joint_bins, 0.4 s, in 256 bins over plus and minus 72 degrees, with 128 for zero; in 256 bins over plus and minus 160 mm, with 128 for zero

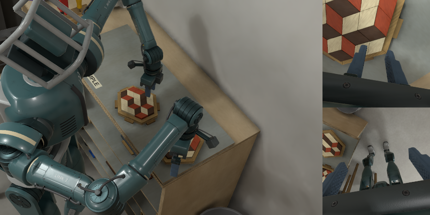R joints 104 19 -75 80 -80 111 -115, 476 -68 396, 0 0 -100, 0 -100 0, 110. L joints -17 111 -27 125 -101 43 29, 269 420 76, 1 1 -100, 17 98 2, 34. Torso joints 503. Base. Camera 532 -825 1527, -10 63 -77, 96 26 8

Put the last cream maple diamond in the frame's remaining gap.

128 127 128 127 128 128 128 255 150 153 123 139 163 130 112 162 127 128 128 128
